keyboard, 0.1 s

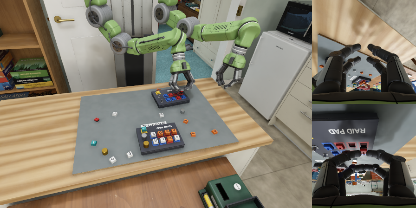R 154 488 711, 18 83 -53, 95 0 33, 9, tips 19 -13 132, 18 13 132, -18 6 130, -18 -6 130. L 353 451 733, -17 97 -17, 70 0 -71, 14, tips 18 15 147, 18 -15 146, -18 -15 146, -18 15 147. Base. Camera 546, 3 63 78, 100 -4 0

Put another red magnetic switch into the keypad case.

R> f1 x9
